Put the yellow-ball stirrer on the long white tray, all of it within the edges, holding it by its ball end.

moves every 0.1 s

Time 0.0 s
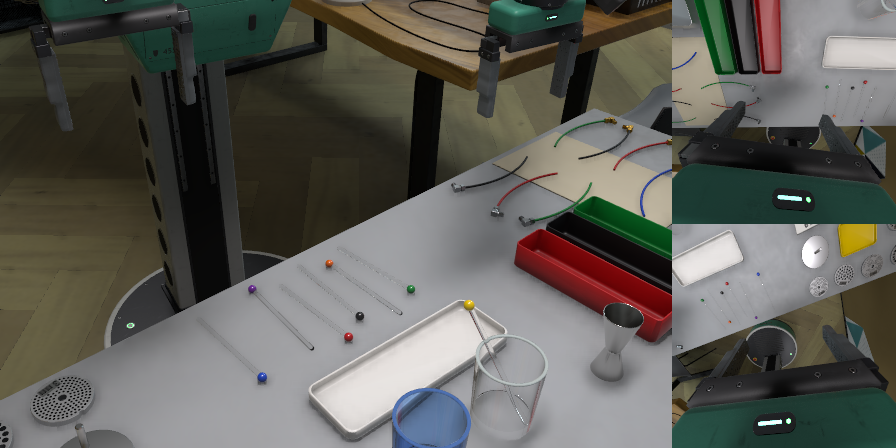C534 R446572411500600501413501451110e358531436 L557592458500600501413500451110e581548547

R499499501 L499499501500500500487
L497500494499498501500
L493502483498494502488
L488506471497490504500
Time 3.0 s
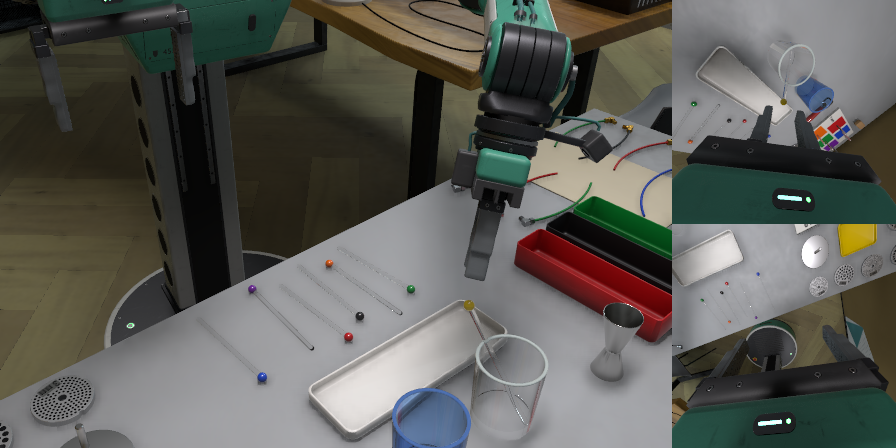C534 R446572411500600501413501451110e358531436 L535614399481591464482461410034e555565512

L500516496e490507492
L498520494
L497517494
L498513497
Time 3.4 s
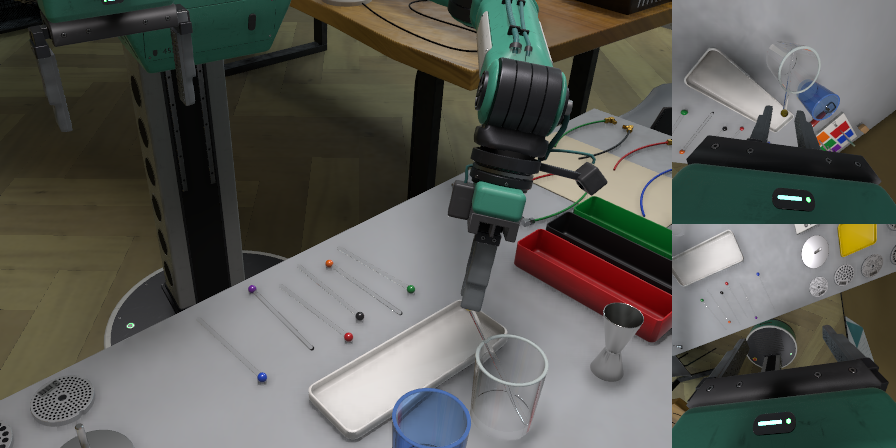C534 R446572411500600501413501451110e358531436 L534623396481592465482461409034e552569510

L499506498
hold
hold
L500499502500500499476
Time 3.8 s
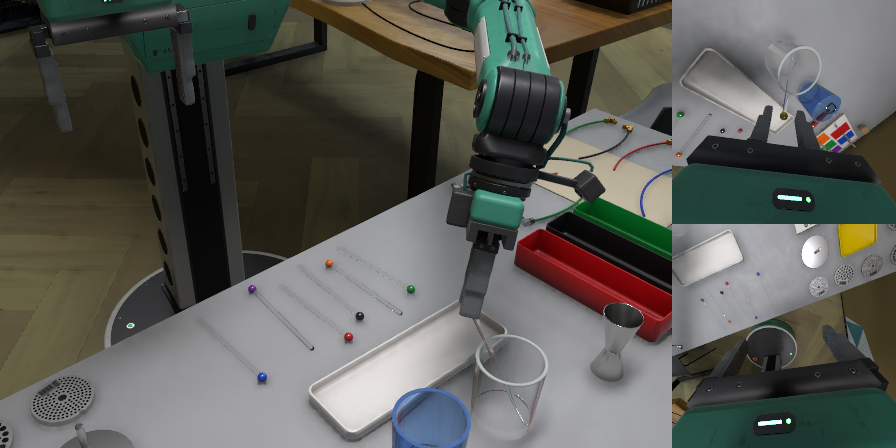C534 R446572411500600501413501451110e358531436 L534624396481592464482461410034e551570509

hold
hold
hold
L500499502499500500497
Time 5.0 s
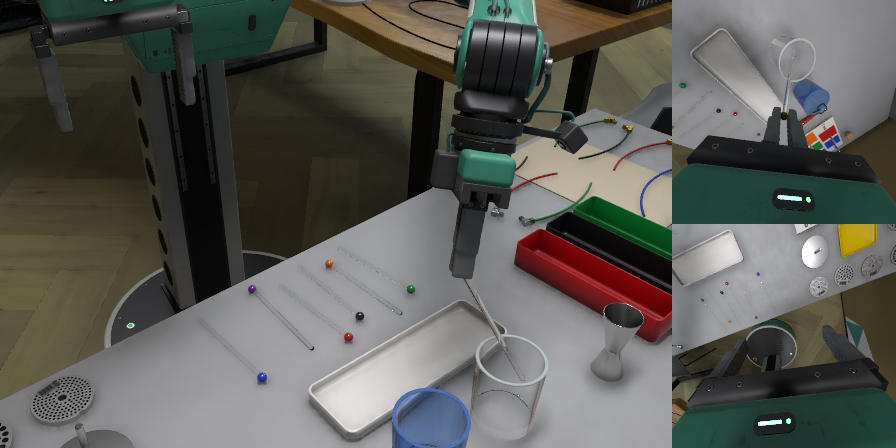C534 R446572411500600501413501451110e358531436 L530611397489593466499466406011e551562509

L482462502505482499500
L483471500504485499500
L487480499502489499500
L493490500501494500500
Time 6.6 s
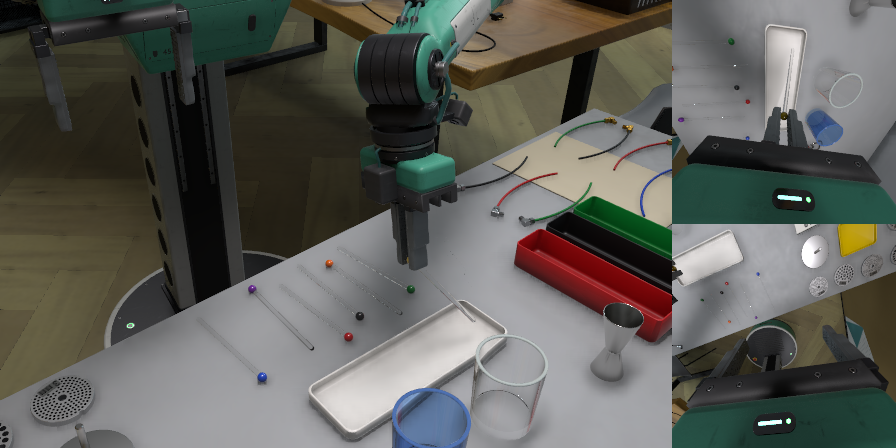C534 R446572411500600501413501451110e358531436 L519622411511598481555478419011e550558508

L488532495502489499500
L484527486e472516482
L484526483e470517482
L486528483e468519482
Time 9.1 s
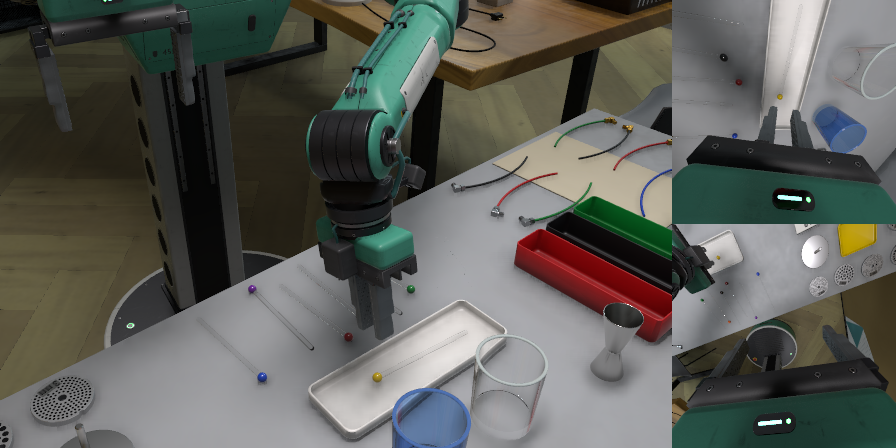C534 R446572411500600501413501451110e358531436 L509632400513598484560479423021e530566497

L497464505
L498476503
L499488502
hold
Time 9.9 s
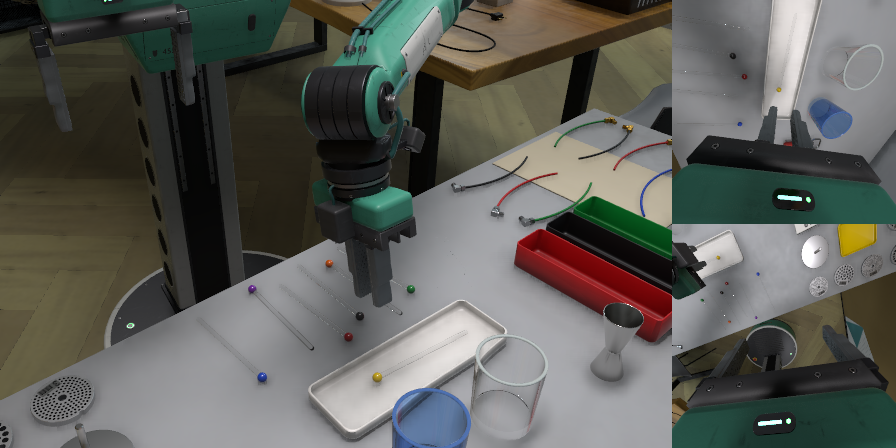C534 R446572411500600501413501451110e358531436 L508624400513598484560479423021e532560497

hold
hold
hold
hold
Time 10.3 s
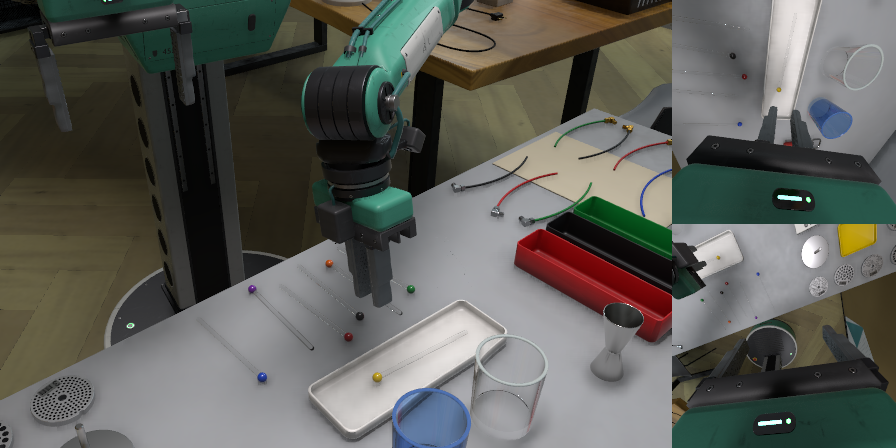C534 R446572411500600501413501451110e358531436 L508624400513598484560479423021e532560497

done
